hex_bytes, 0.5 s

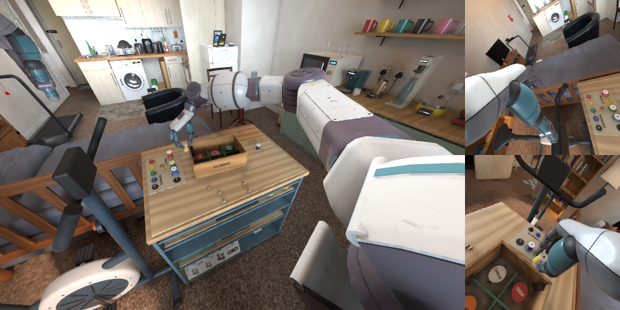R -241 462 640, 1 100 -2, -83 0 -55, 18, tips 21 39 153, 34 77 155, 9 79 155. L -490 129 430, 0 100 0, 73 0 -68, 119, tips 22 14 152, 30 -130 154, 6 -130 154. Camera 619, 0 64 77, 100 0 0

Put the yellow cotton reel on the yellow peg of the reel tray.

4F9B57A44804807972F85800800800800800800800800800800800800800800800000800800800800800800800800800
